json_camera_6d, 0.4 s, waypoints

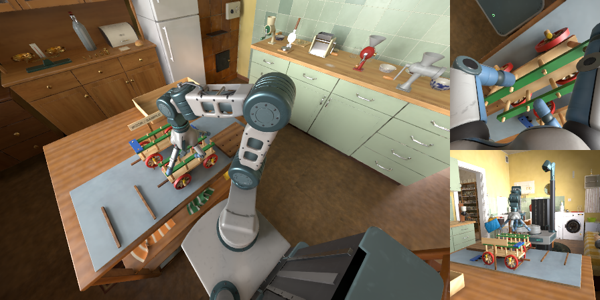R -149 14 663, 3 60 80, -82 -45 36, 47, tips 0 -34 141, 124 0 138, 0 33 139, -124 0 138. Base. Camera 1490, 0 -62 -79
{"arm": {"position": [-0.149, 0.014, 0.663], "rotation": [-0.573, 0.668, -0.474, -0.819, -0.446, 0.362], "gripper": 0.047, "thumb": [0.000, -0.034, 0.141], "index": [0.124, 0.000, 0.138], "middle": [0.000, 0.033, 0.139], "ring": [-0.124, 0.000, 0.138]}, "base": [0.000, 0.000, 0.000]}

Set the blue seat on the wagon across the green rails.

{"arm": {"position": [-0.149, 0.014, 0.663], "rotation": [-0.573, 0.668, -0.474, -0.819, -0.446, 0.362], "gripper": 0.160, "thumb": [0.000, -0.092, 0.158], "index": [0.124, 0.000, 0.139], "middle": [0.000, 0.091, 0.158], "ring": [-0.124, 0.000, 0.138]}, "base": [0.000, 0.000, 0.000]}
